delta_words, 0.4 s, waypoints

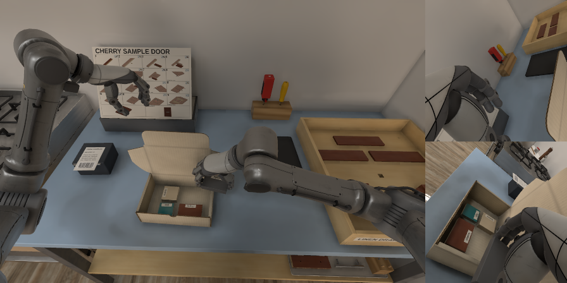R 8 547 359, 3 99 10, -97 1 25, 75, tips 11 6 134, 25 98 135, 7 98 135, -11 98 131. L -225 345 494, 12 99 11, -75 17 -64, 45, tips 14 -20 134, 25 -81 135, 6 -81 135, -11 -82 131. Base. Camera 669, 0 70 71, 100 0 0

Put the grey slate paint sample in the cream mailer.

R left 76 down 7 away 17 ccw 11 close 15t499518499i499491500m500495499r500498500 L left 1 cw 1 open 1t500500500i500500500r500500500 B500500500
